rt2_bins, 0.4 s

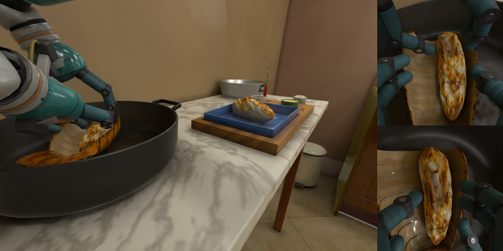R 565 -173 966, -6 -37 -93, -50 -79 35, 44, tips 0 -31 146, 12 30 147, -12 30 147. L 528 -136 969, 70 -46 -54, -59 -80 -9, 72, tips 0 46 145, 12 -44 147, -12 -42 147. Base. Head -46 20. Camera 173 -67 1073, 65 -67 -34, -72 -70 0

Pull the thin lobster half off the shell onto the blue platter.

0 128 127 116 135 124 128 167 128 128 128 128 128 128 128 128 128 128 128 127 128 128 128 110 128 128 128 128 127 128 128 126 128 128 128 128 128 128
